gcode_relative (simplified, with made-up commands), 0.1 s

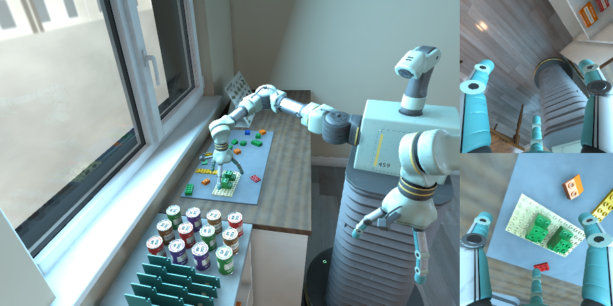R 130 -666 82, -2 -1 -100, -98 -19 2, 142, tips 0 -84 146, 71 41 147, -71 41 147. L 511 -15 320, 0 0 -100, 0 -100 0, 142, tips 0 82 147, 71 -41 147, -71 -41 147. Base. Camera 1050 -119 841, -75 -42 -51, -45 89 -7

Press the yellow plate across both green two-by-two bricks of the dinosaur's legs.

T1 G91 G1 X0.0 Y0.0 Z0.0 A0.0 B0.0 C0.0 S128.3
T1 M100 (thumb) 0.0 6.7 0.0
T1 M100 (index) -5.9 -4.0 0.0
T1 M100 (middle) 6.9 -4.0 0.0
